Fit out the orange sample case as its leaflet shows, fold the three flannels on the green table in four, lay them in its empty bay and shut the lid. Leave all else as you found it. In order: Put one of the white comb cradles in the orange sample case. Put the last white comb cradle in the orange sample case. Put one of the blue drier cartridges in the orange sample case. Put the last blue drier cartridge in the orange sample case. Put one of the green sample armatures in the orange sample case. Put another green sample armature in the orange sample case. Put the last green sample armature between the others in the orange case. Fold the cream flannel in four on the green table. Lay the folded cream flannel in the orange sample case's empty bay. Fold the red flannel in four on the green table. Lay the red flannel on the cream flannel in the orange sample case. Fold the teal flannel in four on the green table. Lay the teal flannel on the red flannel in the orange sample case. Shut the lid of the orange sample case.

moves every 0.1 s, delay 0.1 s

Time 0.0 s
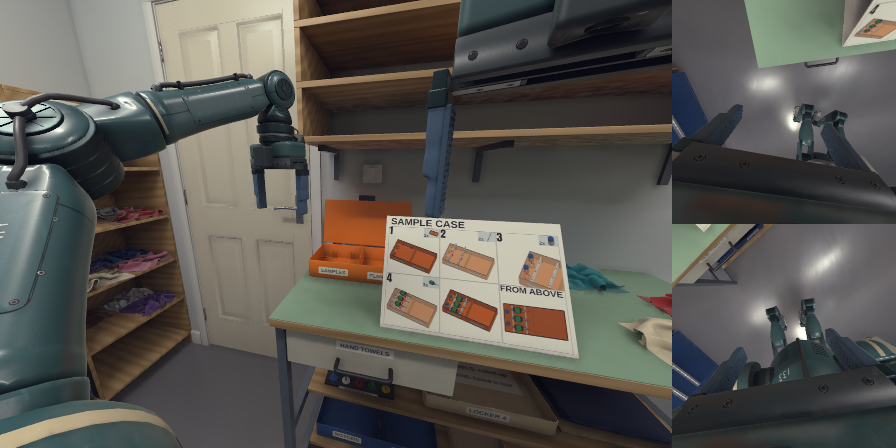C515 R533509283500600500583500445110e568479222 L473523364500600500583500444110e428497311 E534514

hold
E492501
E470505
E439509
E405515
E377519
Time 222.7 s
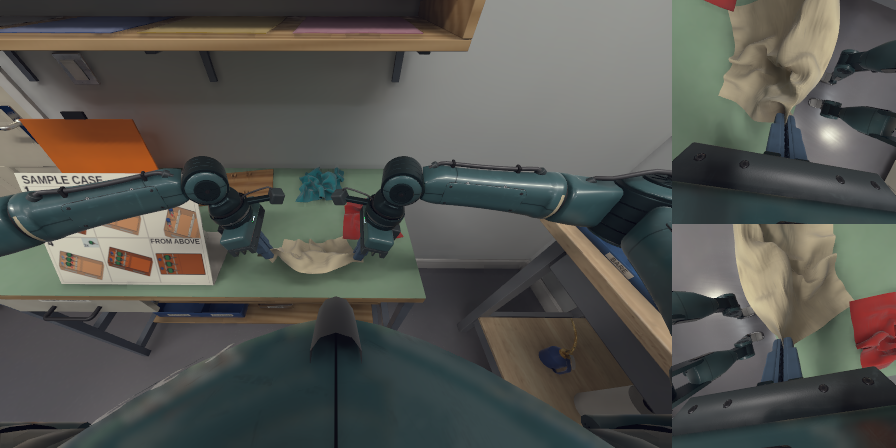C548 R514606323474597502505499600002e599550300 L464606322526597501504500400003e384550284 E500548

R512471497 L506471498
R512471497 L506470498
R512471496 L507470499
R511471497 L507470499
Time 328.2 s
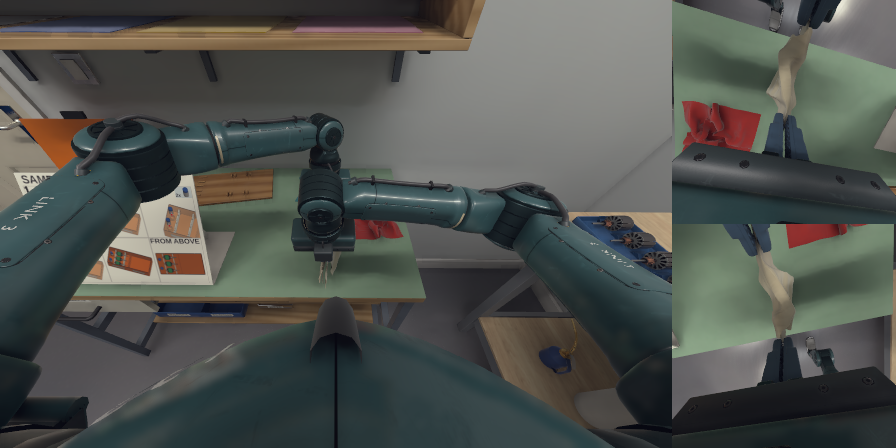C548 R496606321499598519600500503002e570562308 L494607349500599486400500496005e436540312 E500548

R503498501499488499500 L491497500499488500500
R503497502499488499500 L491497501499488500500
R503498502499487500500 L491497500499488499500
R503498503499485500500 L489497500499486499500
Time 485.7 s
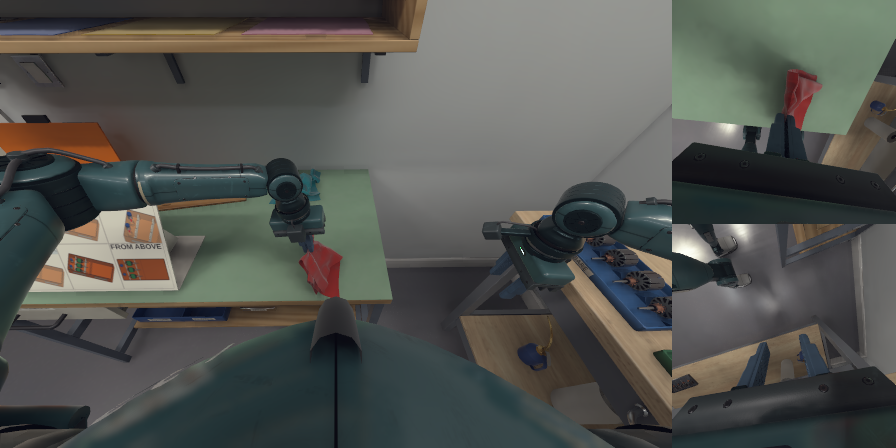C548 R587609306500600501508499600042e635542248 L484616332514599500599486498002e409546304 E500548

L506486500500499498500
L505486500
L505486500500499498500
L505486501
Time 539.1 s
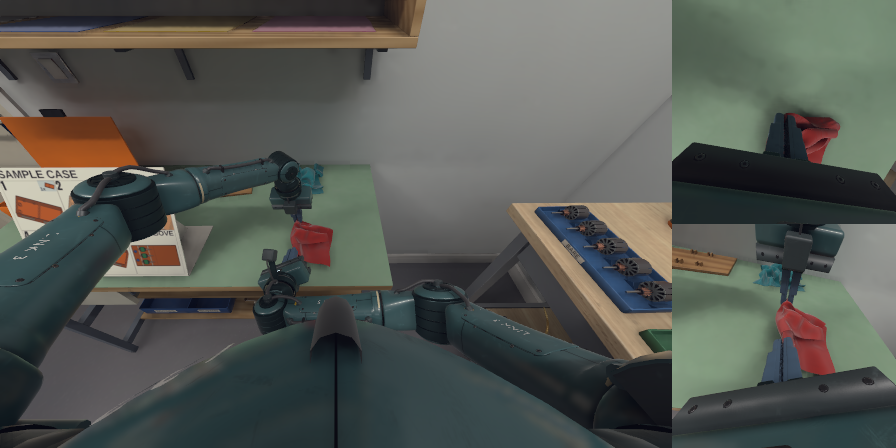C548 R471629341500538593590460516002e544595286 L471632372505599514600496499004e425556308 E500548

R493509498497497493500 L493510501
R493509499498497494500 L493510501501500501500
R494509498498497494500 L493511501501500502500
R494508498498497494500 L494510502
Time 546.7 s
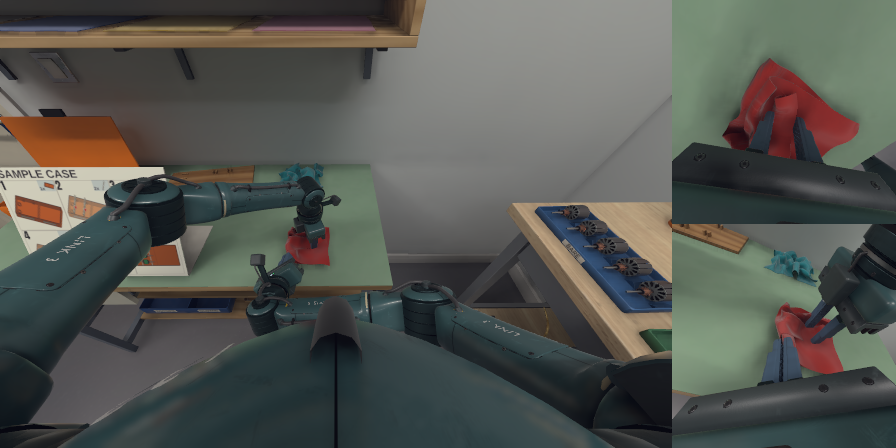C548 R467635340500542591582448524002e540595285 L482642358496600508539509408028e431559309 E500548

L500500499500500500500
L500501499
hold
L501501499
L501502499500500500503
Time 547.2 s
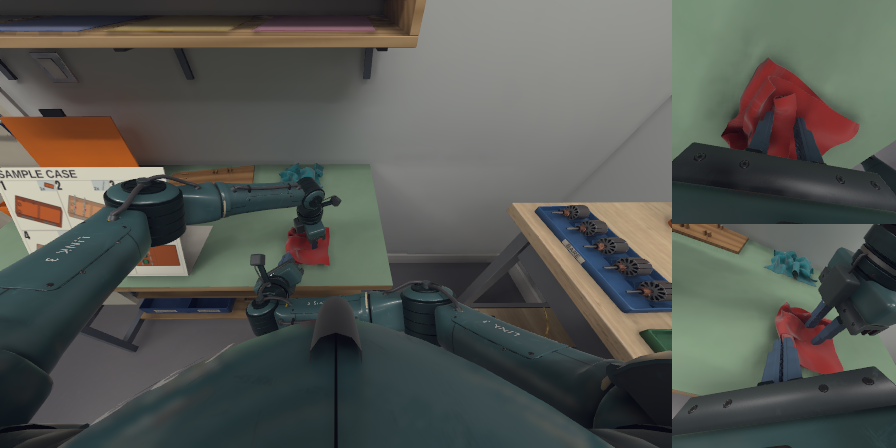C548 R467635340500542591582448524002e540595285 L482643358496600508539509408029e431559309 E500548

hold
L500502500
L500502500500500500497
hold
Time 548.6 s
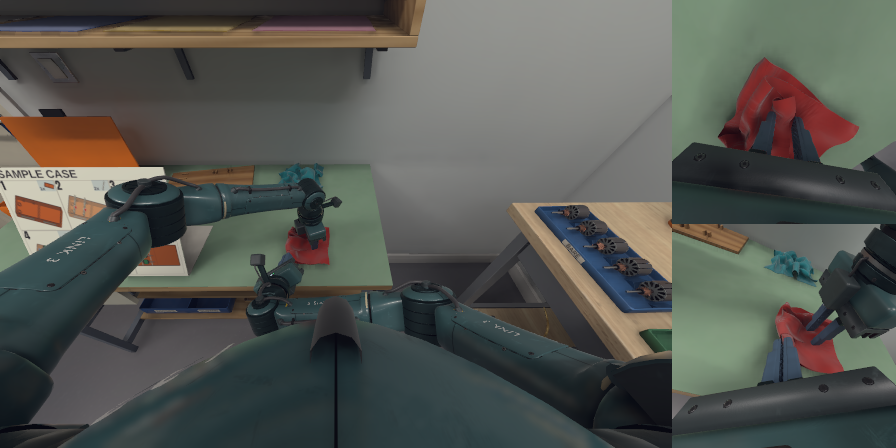C548 R467635340500542591582448524002e540595285 L483643357496600508539509408021e431559309 E500548

L500501499500500501497
L501501498
L501501498500500500497
L501501498
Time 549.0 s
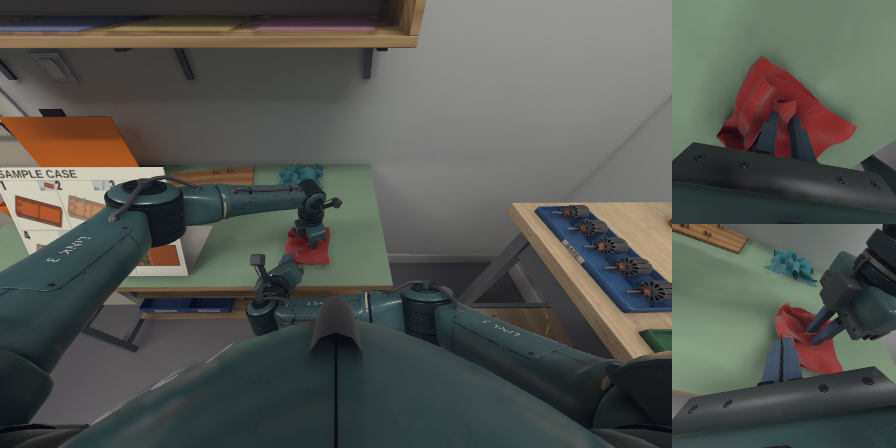C548 R467635340500542591582448524002e540594285 L483643356496600508539509408015e431559309 E500548

L501501498500500500497
hold
L501501498
hold
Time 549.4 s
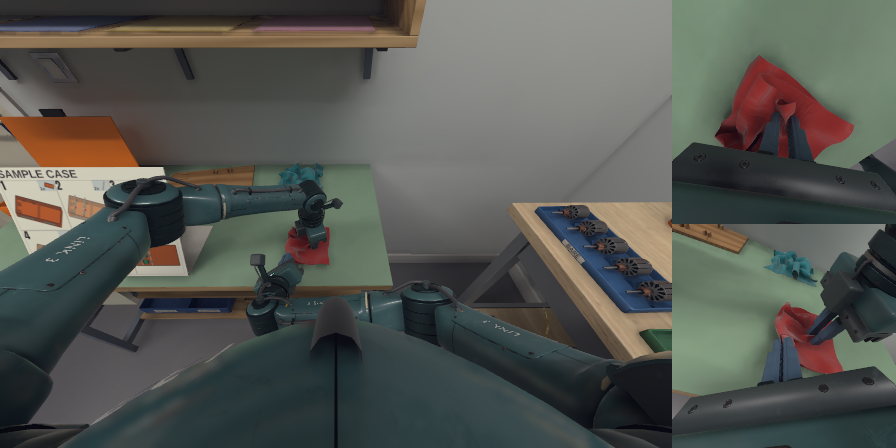C548 R467635340500542591582448524002e540594285 L483643356496600508539509408013e431559309 E500548

hold
hold
L500501499500500500497
L501501498500500500505
L501501498
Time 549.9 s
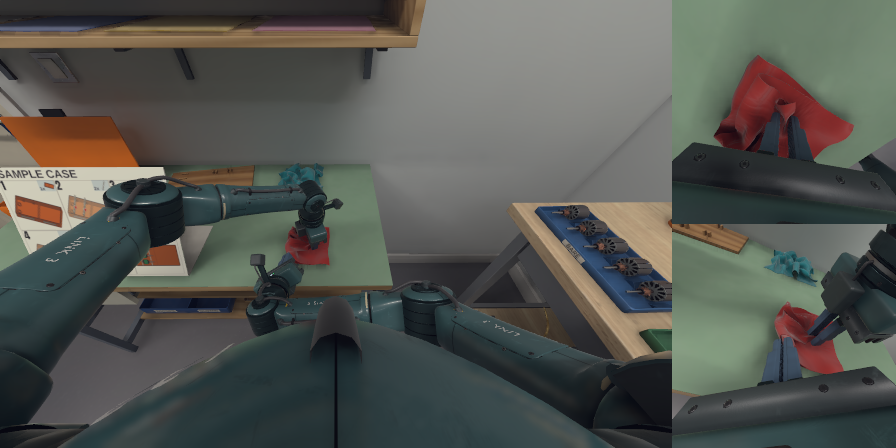C548 R467635340500542591582448524002e540594285 L483643355496600508539509408008e431559309 E500548

L501501498499500500507
hold
L501501498
hold
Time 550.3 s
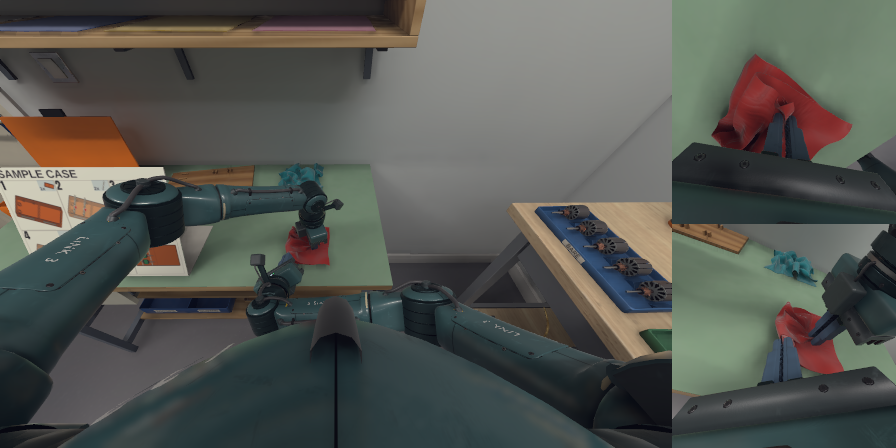C548 R467635340500542591582448524002e540595285 L483643355496600508539509408007e431559309 E500548

hold
hold
L500501500500500500490
hold
hold
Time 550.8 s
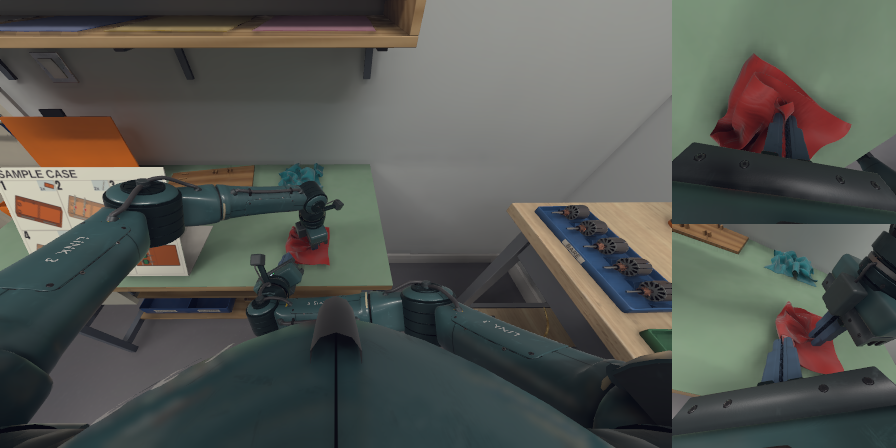C548 R467635340500542591582448524002e540594285 L484643354496600508539509408005e431559309 E500548

hold
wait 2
L501498500499500499500
L501495500499501498500
L500493501499501498500
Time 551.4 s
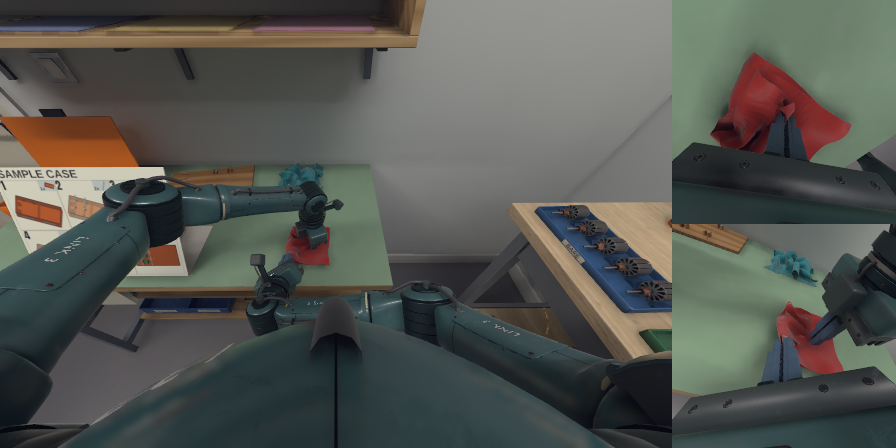C548 R467635340500542591582448524002e540594285 L484643354496600507539508408003e430559309 E500548

L500493501499502498500
L501493499498503499500
L501492496497505499500
L501492495497506499500
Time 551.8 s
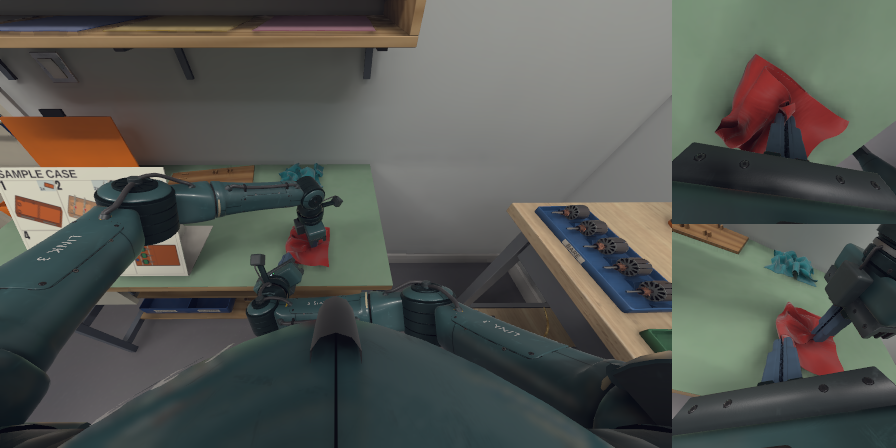C548 R467635340500542591582448524002e540594285 L484640354499600505536505407003e429558309 E500548

L500492494497505499500
L501492494497505499500
L501492494497505499500
hold
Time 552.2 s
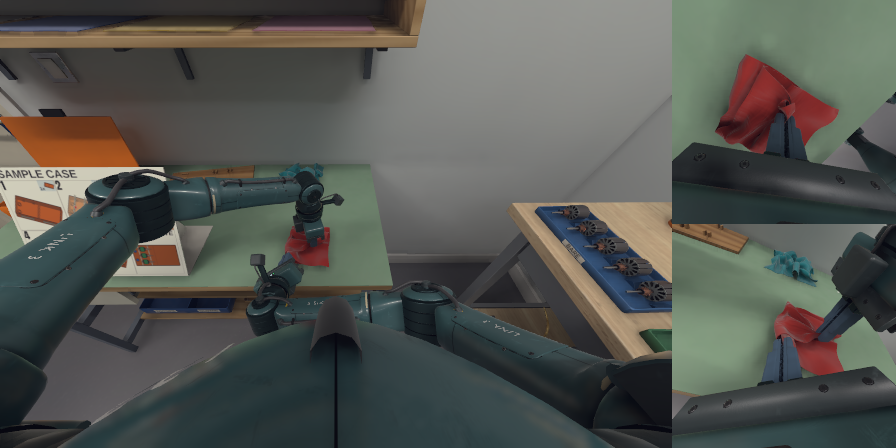C548 R467635340500542591582448524002e540594285 L484636352500600501528501404003e427556309 E500548

L500498499499501500500
L500500500
hold
hold
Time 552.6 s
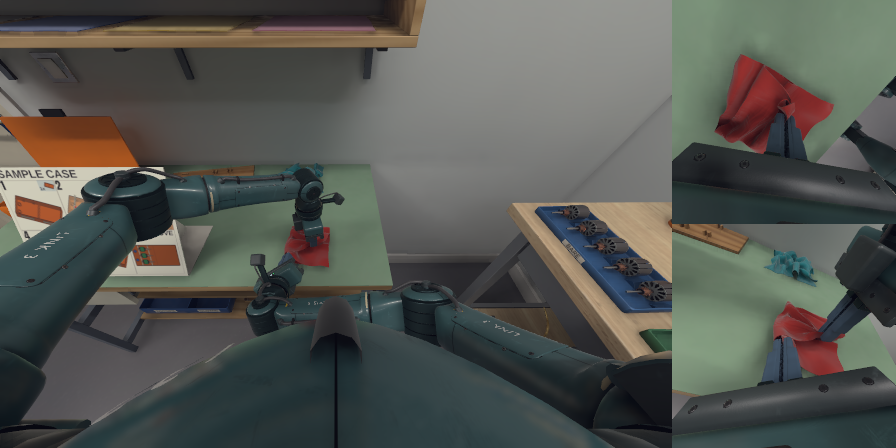C548 R467635340500542591582448524002e540594285 L484635351501600500526500404003e427556309 E500548

hold
L499501504500499500500
L498502507500498500500
L497502509500496500500
L497502508500496500500
L497502508500496500500
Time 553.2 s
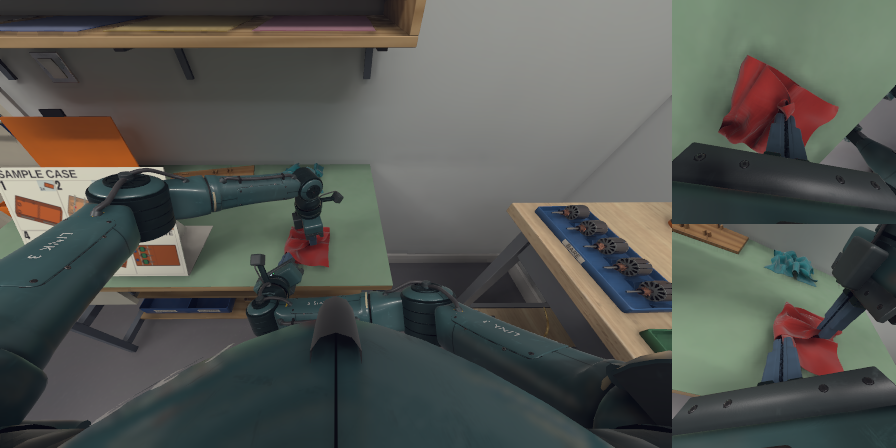C548 R467635340500542591582448524002e540594285 L483636354500600500530500405003e428557309 E500548

L497503508500497500500
L498505507
L499506505500499500500e506501501
L499506504e505500501
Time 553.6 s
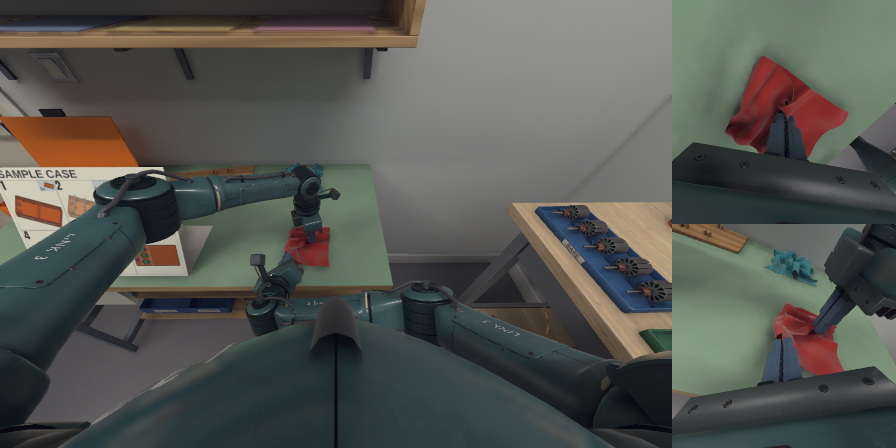C548 R467635340500542591582448524002e540594285 L482638357500600500533500406003e430558309 E500548

L498506504
L499507504
L499507504
hold
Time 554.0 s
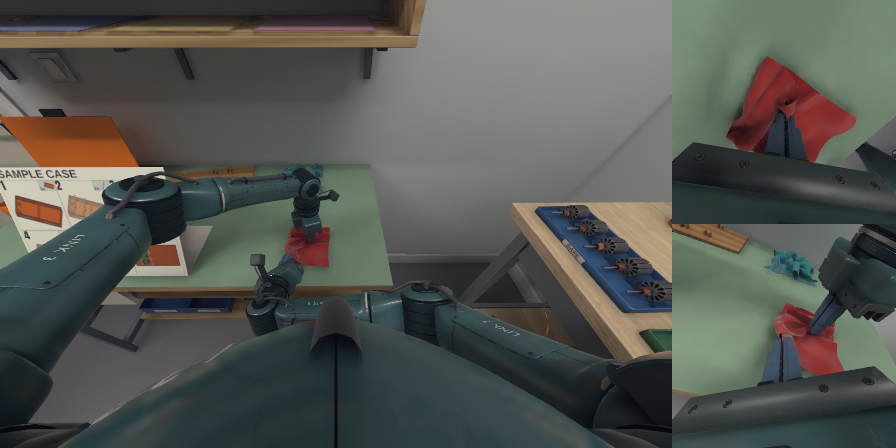C548 R467635340500542591582448524002e540594285 L482640359500600500534500406003e432559309 E500548

hold
hold
L500500499500500500510
L500500499500500500508
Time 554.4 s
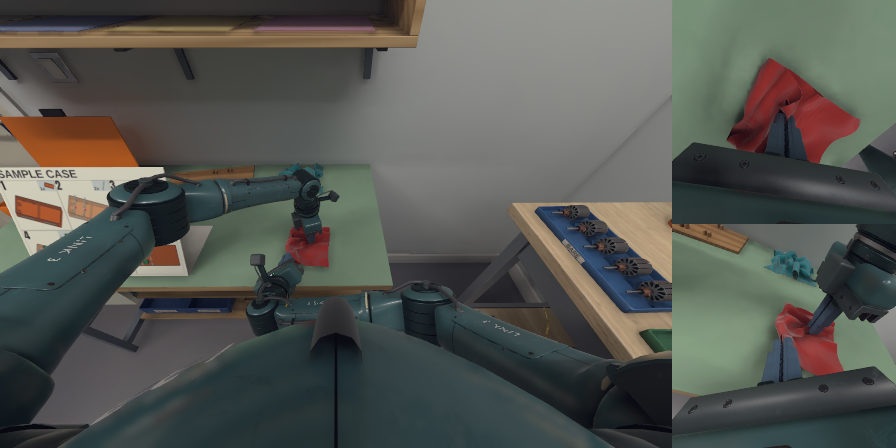C548 R467635340500542591582448524002e540595285 L482641359500600500534500406003e432559309 E500548

L500500499
L500499498500499500505
hold
L500499499500500501505
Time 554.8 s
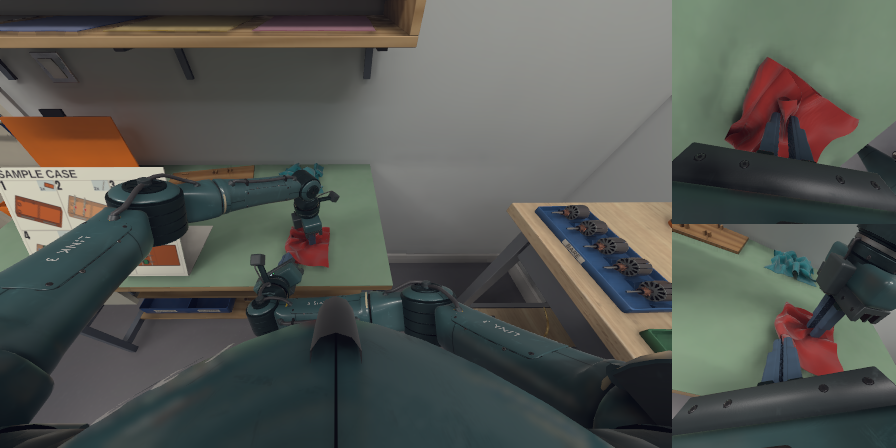C548 R467635340500542591582448524002e540594285 L482641358500600500534500406016e432559309 E500548

L501496500500502501500
L502493500500503500500
L502492501500504500500
L501492501500504500504
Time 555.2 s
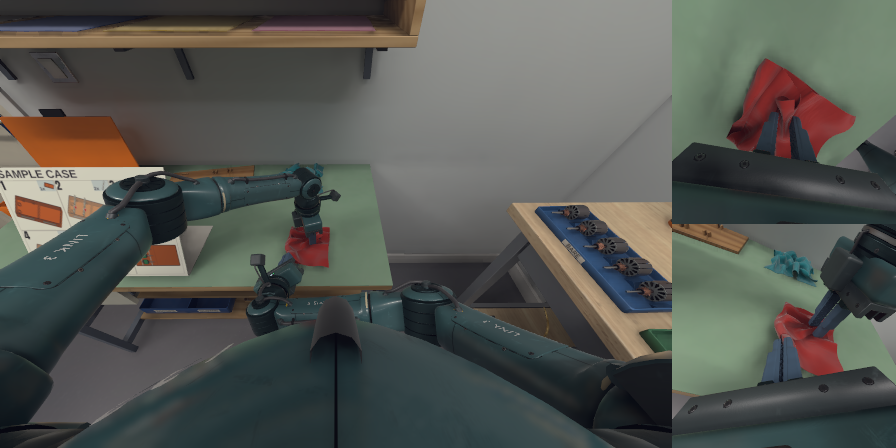C548 R467635340500542591582448524002e540595285 L482638358500600500531500405018e432558309 E500548

L502491501500504500500
L502491500500505500505
L506493501500507500500
L510495501500510500504
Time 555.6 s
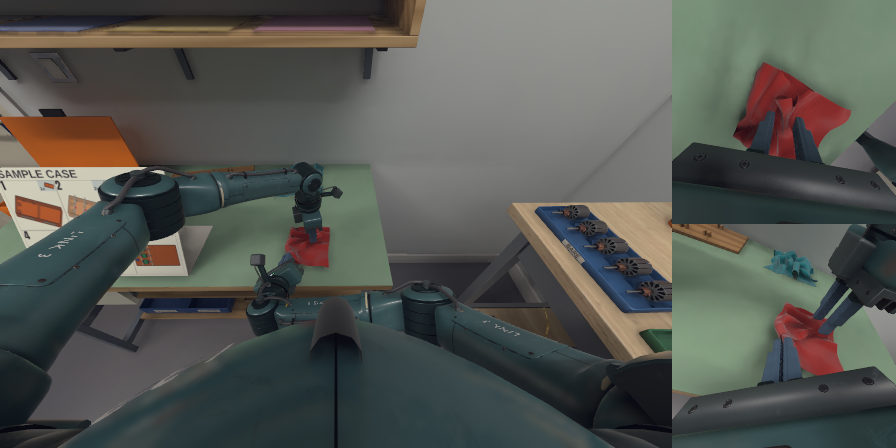C548 R467635340500542591582448524002e540595285 L483635359500600500524500403027e432556310 E500548

L513495501500512500500
L512495501500512500504
L512494502500512500500
L511495502499511500500
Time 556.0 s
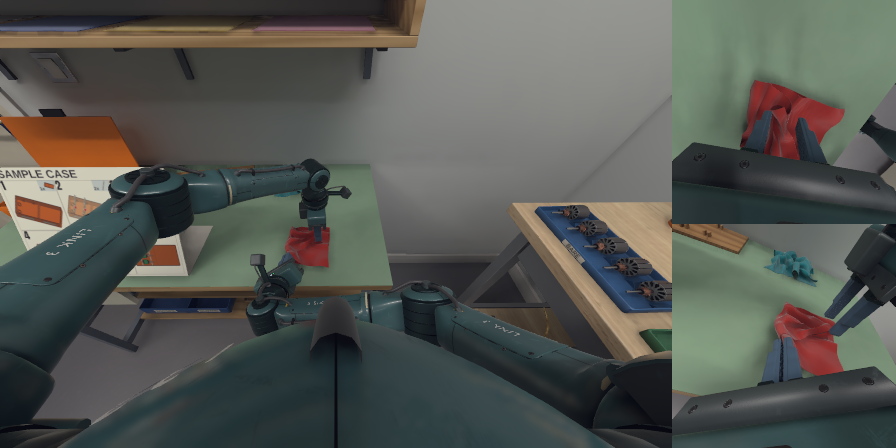C548 R467635340500542591582448524002e540594285 L488633359500600500509501400035e435556310 E500548

L508497501500507500500
hold
hold
hold
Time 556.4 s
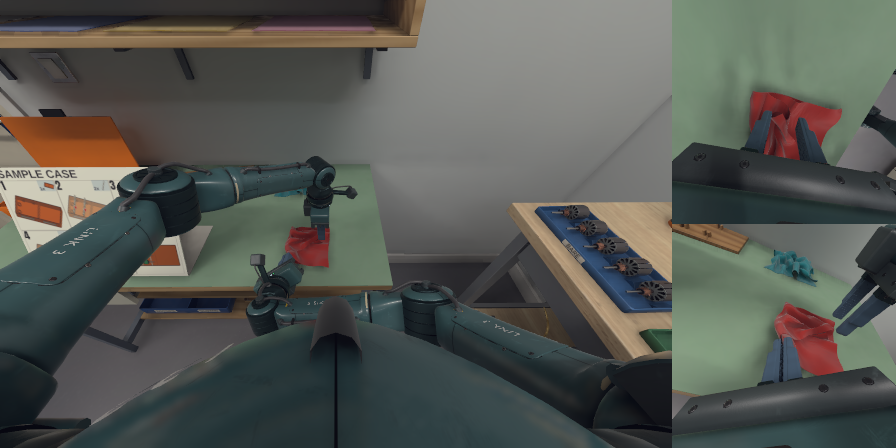C548 R467635340500542591582448524002e540594285 L490632359500600501500501400035e438556311 E500548

L500501502499507500497
L500501503499515500493
L500502503500518499500
L500502503500518499496
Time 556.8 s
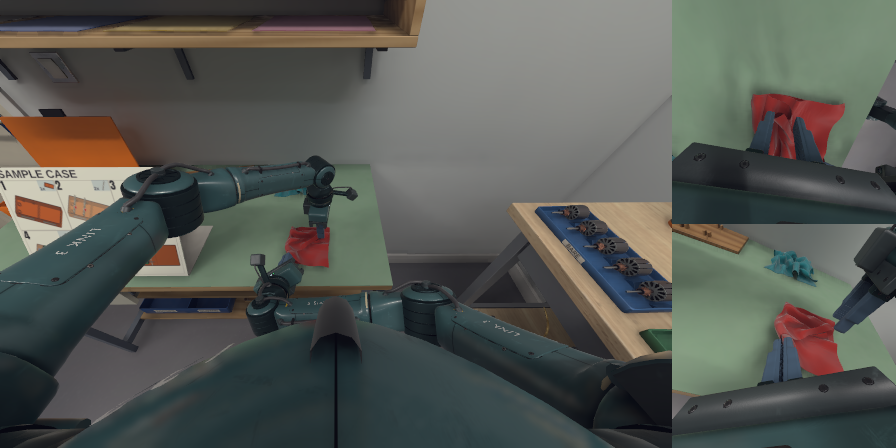C548 R467635340500542591582448524002e539594285 L490633360500600500484500401028e439556310 E500548

L499502503500518500500e504498501
L500502503500518500497
L500502503500518500500
L500502503499518500496
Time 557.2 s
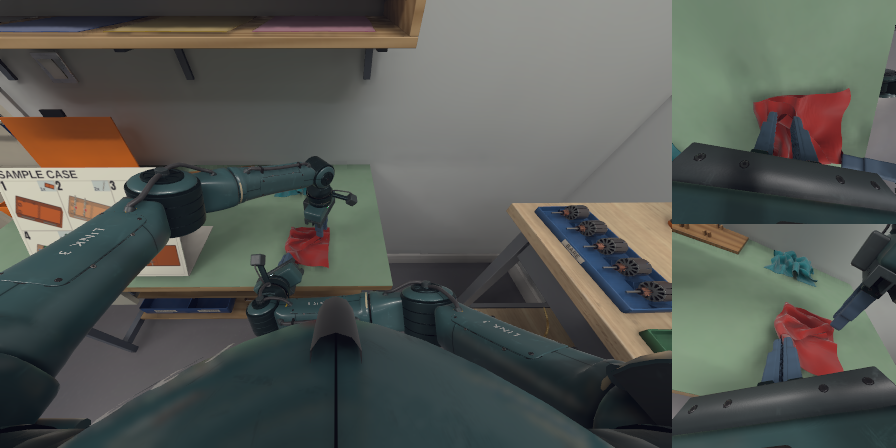C548 R467635340500542591582448524002e539595285 L490634362500600500459500409021e440556311 E500548

L500502503499518500500
L500502503500517500500
L500504502500511500500
L500506501
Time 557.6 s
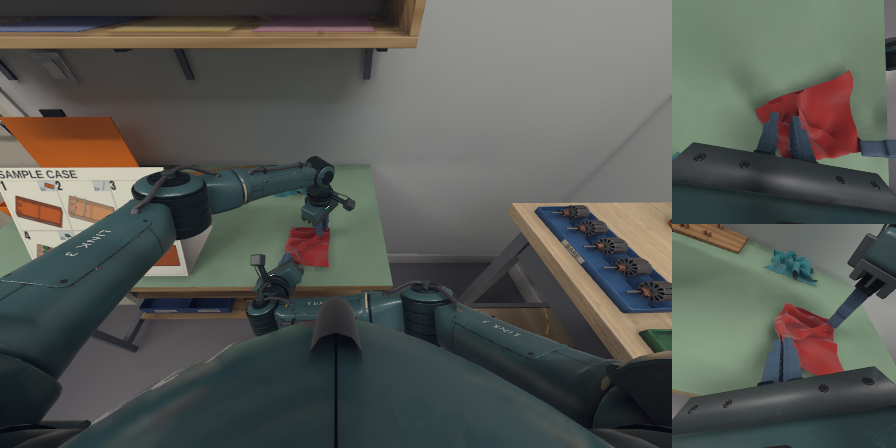C548 R467635340500542591582448524002e539595285 L490634363500600500440500420017e441557310 E500548

L500508500
L500509500
L500508500
L500508500
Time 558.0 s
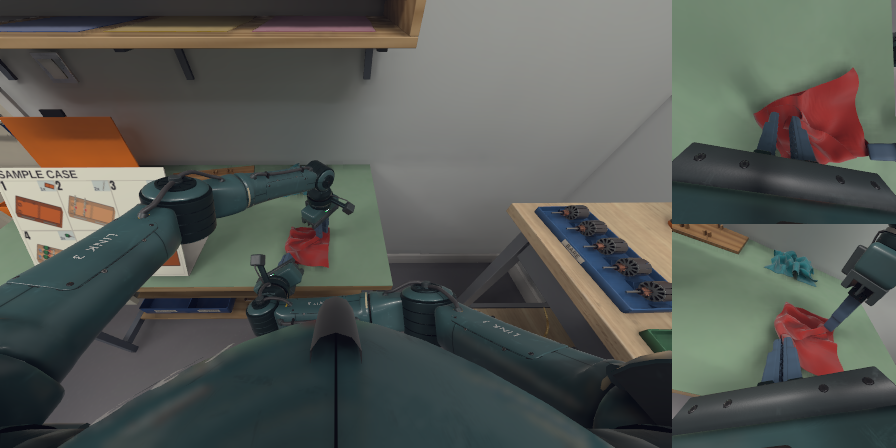C548 R467635340500542591582448524002e539595285 L490638363500600499439500420017e443559310 E500548

L500508500
L500508500
L500507500
L500507500
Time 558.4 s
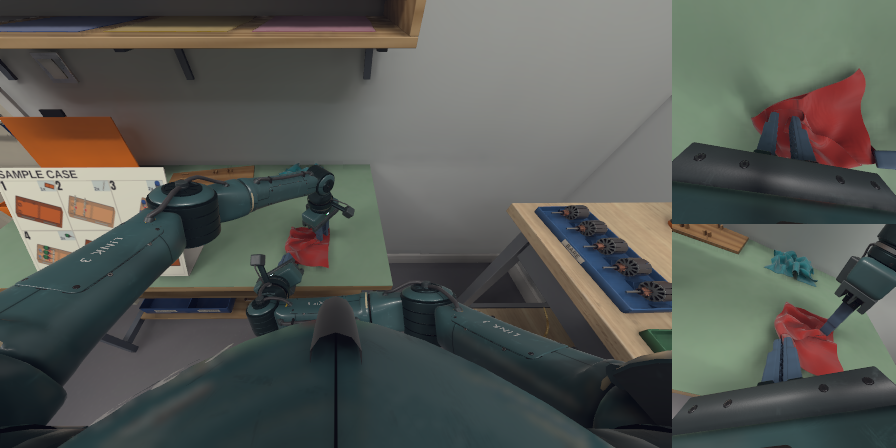C548 R467635340500542591582448524002e539595285 L490641363500600500439500421017e445561309 E500548

L500505500
hold
hold
L500500501
L500501503
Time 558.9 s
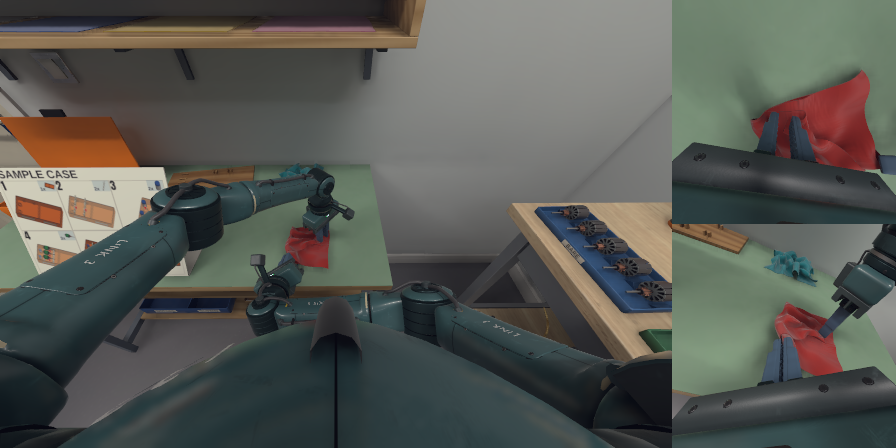C548 R467635340500542591582448524002e539595285 L490642363500600500439500420017e445562309 E500548

L500501504
L500501504
L499500504
L499500505
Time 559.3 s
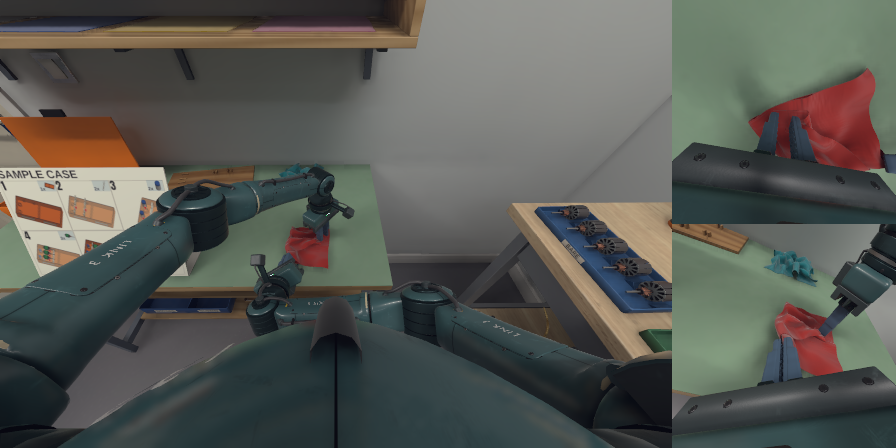C548 R467635340500542591582448524002e539595285 L490643365500600500439500420017e447562309 E500548

L499500505
L500501504
hold
L500500501
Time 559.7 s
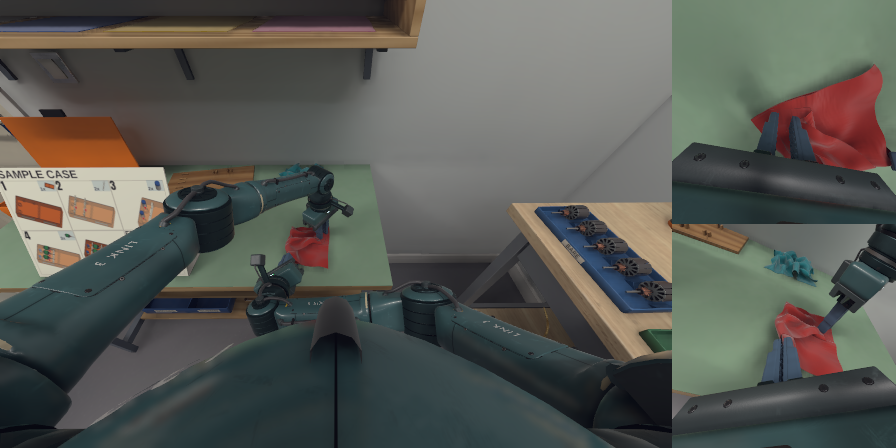C548 R467635340500542591582448524002e539595285 L490643366500600500439500421017e449562309 E500548

hold
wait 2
L500500499
L500500498
L500500497
